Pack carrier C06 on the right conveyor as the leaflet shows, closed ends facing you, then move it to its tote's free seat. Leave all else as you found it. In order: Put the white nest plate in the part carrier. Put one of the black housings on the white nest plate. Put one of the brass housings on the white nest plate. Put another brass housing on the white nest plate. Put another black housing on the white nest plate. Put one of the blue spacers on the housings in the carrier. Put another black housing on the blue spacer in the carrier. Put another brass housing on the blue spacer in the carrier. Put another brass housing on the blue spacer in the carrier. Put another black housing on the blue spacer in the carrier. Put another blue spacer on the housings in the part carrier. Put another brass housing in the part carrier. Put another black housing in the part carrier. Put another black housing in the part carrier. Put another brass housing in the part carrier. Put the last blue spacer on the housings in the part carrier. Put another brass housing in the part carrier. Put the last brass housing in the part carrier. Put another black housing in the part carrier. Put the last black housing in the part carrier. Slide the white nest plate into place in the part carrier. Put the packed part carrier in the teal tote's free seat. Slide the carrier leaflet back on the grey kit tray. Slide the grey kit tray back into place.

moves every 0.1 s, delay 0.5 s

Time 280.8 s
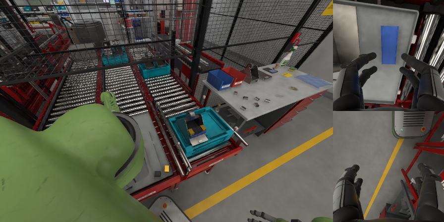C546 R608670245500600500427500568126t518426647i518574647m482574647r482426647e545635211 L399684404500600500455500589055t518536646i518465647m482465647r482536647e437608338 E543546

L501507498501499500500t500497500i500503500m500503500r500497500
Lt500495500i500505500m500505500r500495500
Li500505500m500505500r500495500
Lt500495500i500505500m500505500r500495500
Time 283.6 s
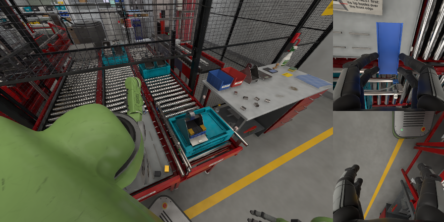C546 R608670245500600500427500568126t518426647i518574647m482574647r482426647e545635211 L452653406500600507458494591044t518530646i518470646m482470646r482530646e464610328 E543546

hold
hold
hold
L525489497
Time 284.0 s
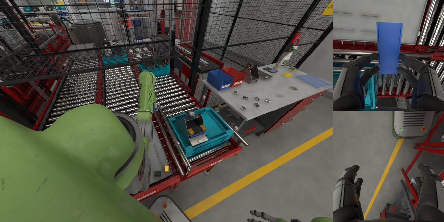C546 R608670245500600500427500568126t518426647i518574647m482574647r482426647e544635211 L472645404500600507458494591044t518530646i518470646m482470646r482530646e471607327 E543546

L549480495
L557478493e524483500
L557478491e523480499
L556478490
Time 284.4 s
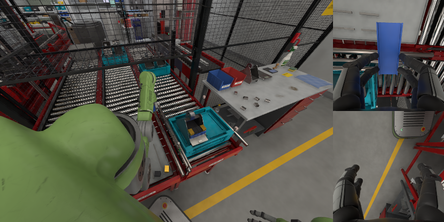C546 R608670245500600500427500568126t518426647i518574647m482574647r482426647e545635210 L473645404501600507458494591044t518530646i518470646m482470646r482530646e472607327 E543546

L555479489500501499500
L555480487
L555480484
L554482480501500498500
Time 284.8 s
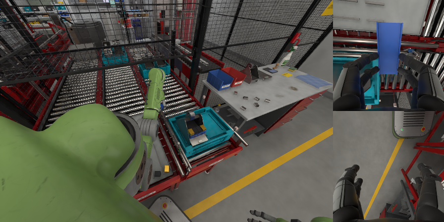C546 R608671245500600500427500568126t518426647i518574647m482574647r482426647e544635211 L490639403501600507458494591044t518530646i518470646m482470646r482530646e479603327 E543546

L552484476501501498500
L548488468501501498500
L544492462501501497500
L536499455502502496500
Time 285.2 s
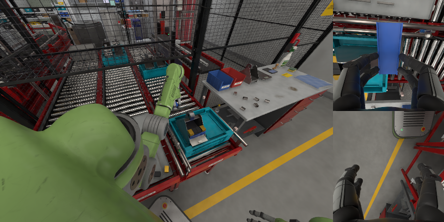C546 R608672245500600500427500568126t518426647i518574647m482574647r482426647e544636211 L514631398501600507459494591044t518530646i518470646m482470646r482530646e489597327 E543546

L529507450502503496500
L522517454501502496500
L517525462501502497500
L511529475
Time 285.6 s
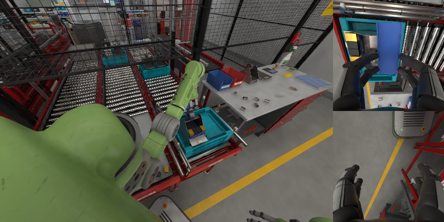C546 R607672244500600500427500568126t518426647i518574647m482574647r482426647e544636210 L538624388503600508459494591044t518530646i518470646m482470646r482530646e499594323 E543546

L506529486500501499500
L502523494
L499515498
L498507499
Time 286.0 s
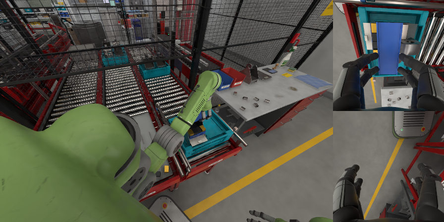C545 R607672245500600500427500568126t518426647i518574647m482574647r482426647e544636211 L552627368509599512462493592044t518530646i518470646m482470646r482530646e501602311 E543546

L498502499
L499500499
hold
hold
